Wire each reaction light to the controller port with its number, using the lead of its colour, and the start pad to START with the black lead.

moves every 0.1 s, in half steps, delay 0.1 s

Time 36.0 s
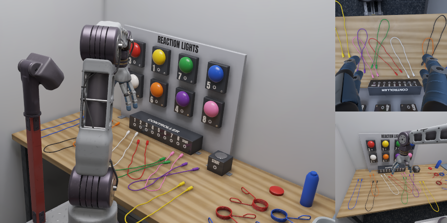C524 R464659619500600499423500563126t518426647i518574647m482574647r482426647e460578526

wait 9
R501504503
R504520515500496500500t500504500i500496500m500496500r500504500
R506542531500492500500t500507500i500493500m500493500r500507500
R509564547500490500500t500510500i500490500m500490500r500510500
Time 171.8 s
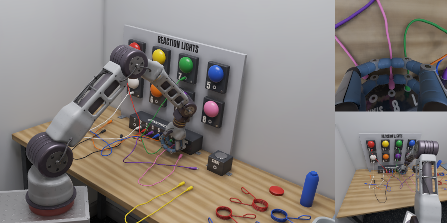C524 R521727651479596518426473561000t518494629i518506629m482511628r482489628e475609593

R511500512
R511500512
R511500515
R515500517
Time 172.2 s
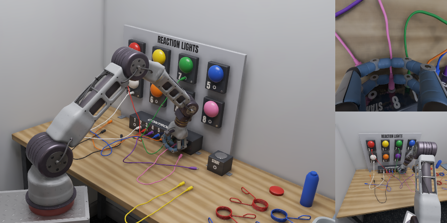C524 R523727652479596517426472561000t518494629i518506629m482511628r482489628e476611594

R515498520
R511500515
R510500514
R502500504
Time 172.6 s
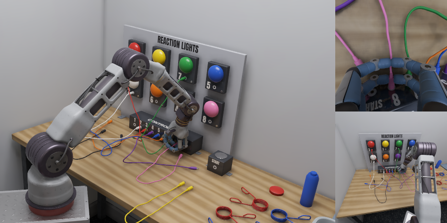C524 R523727653479596518426472561000t518494629i518506629m482511628r482489628e477612594

R497500498
R495502497
hold
hold
R502502504i500471475m500472479
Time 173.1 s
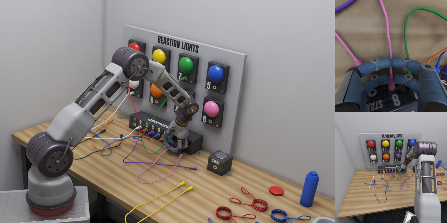C524 R523727653479596518426472561000t518494629i518506629m482511628r482489628e476611594

R505502506t500512490i500479483m500479486r500522486
Rt500498497i500497495m500494497r500506497
R502498504t500488501i500511501m500507502r500493502
R498480499498504499500t500487501i500514501m500509502r500492502
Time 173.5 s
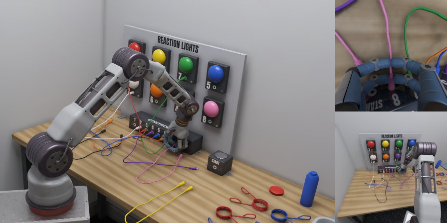C524 R523727653479596518426472561000t518492628i518506628m482511628r482488629e477611594

R495462489495510497500t500488503i500515503m500509503r500491502
R497452466493518493500t500496501i500507501m500505501r500495501
R503456446491524492500i500502500m500501500r500499500
R512470430490528490500t500502500i500499500
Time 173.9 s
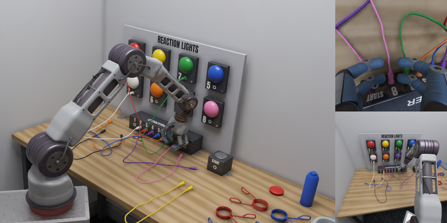C524 R523719649484597516431477569025t518479631i518520630m482520631r482480631e471604589

R517484426487530491500m500499500
R519492423487530491500
R520496422487530491500
R519508423487528494500
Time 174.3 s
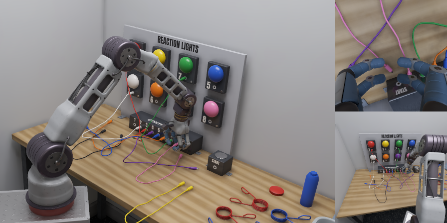C524 R527716633494599510447488584022t518481631i518519630m482519630r482481630e468598581

R517520426487526494500
R514534434489522495500
R511540445491516496500
R508540457492512497500
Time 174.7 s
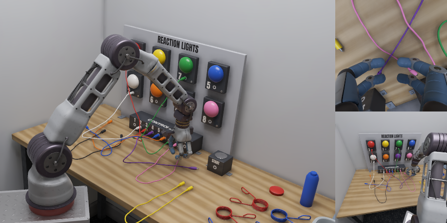C524 R530721618499600503462497592022t518481631i518519630m482519630r482481630e470598578

R507530468495508497500
R504518483498504499500
hold
hold
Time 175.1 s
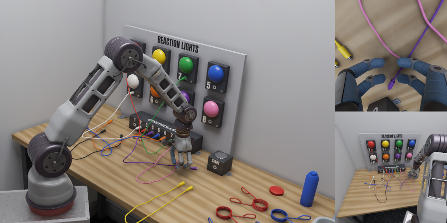C524 R531726612500600500467500594022t518481631i518519630m482519630r482481630e472599578

hold
R505502503500508500500
R510504507500516500500
R515506513500524500500
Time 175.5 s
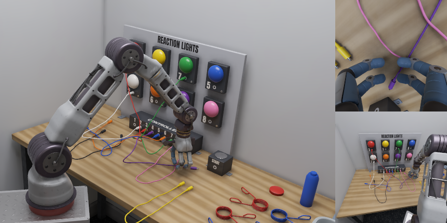C524 R532726613500600500470500595022t518481631i518519630m482519630r482481630e472599578

R520506516500528500500
R523508516500532500500
R523510516500532500500
R521514515500530500500
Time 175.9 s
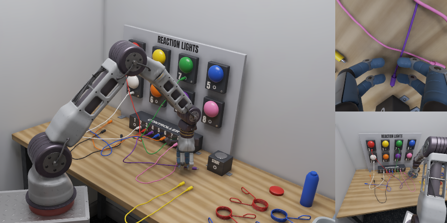C524 R537728616500600500494500600022t518481631i518519630m482519630r482481630e476603580

R518518512500526500500
R512524508500516500500
R507526505500508500500
R502518501
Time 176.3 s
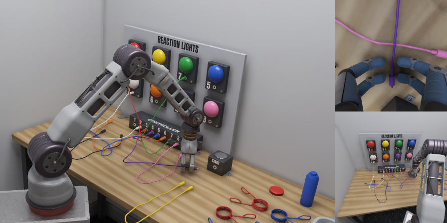C524 R540732618500600500506500600022t518481631i518519630m482519630r482481630e479606582

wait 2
Rt500502500i500497500m500497500r500503500
Rt500504500i500496500m500495500r500505500
Ri500496500
Rt500503500i500496500m500496500r500504500
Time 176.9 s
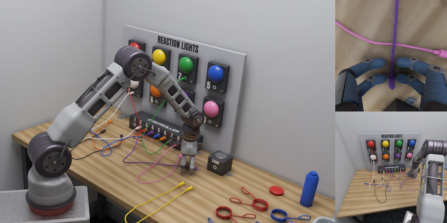C524 R540733618500600500507500600016t518484630i518516630m482516630r482484630e480607583

Rt500503501i500496501m500496501r500504501
Ri500496501m500496501r500504501
Rt500503500i500496500m500501500r500500501
Rt500504500i500495500m500501500r500499500
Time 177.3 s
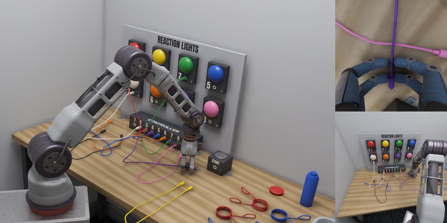C524 R540733618500600500507500600009t518487631i518512631m482513631r482487631e479607583

Rt500504500i500495500
Rt500504500i500495500
Rt500503500i500495500
Rt500504500i500495500
Ri500495500
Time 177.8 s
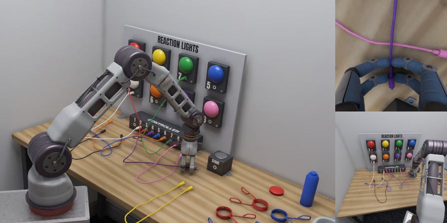C524 R540733618500600500507500600000t518491631i518508631m482514631r482486631e479607583

Rt500503498i500493497m500493497r500507497
Rt500511491i500481486m500481488r500520488
Rt500519484i500472475m500471478r500529478
R500490500501496498500t500520483i500470472m500470475r500530475
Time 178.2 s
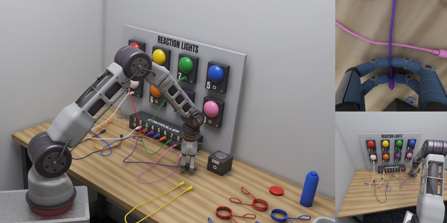C524 R540733618500600500507500600000t518494629i518504629m482511629r482489629e480607583

R500464500501490496500t501518486i500473476m500471477r500529477
R497440505500482493500
R491426513500474490500
R487428523500468490500
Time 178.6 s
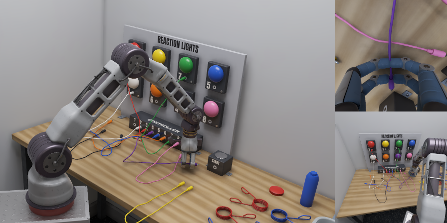C524 R539725619504600500498500600000t519495628i518504628m482510628r482489629e473601580

R485438529501464488500t499518486
R484446530502464489500
R483448532502464489500
R481454531502466489500
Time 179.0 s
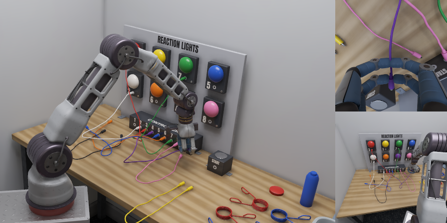C524 R536712625511599503473500596000t518495628i518504628m482510628r482489629e465595579

R477460530505468489500
R473468535505470489500
R469478544506470492500
R473488554505474493500
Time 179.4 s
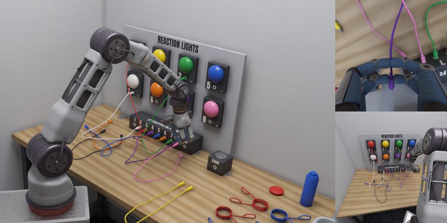C524 R532704632518598510451500587000t518495628i518504628m482510628r482489629e457591578

R480490561503478495500
R485490565503480495500
R487490564505482496500
R489490563505484496500
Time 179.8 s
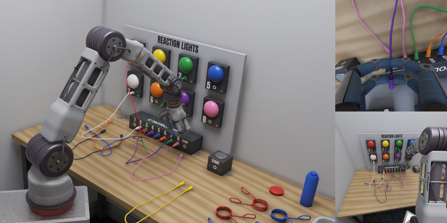C524 R528702645519597515437500578000t518495628i518504628m482510628r482489629e456591582

R489490563503484495500
R487488564503482495500
R489490563505482496500
R489492558505484496500
